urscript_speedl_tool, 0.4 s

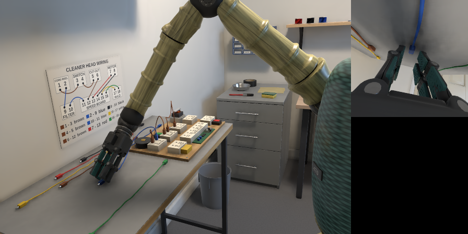R -275 463 859, -41 63 -65, 84 0 -54, 30. Camera 499, -2 31 95, 100 6 0

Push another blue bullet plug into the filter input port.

speedl(in_tool([-0.006, 0.001, -0.029, 0.00, -0.67, 0.00]), a=5)
rq_move(186)
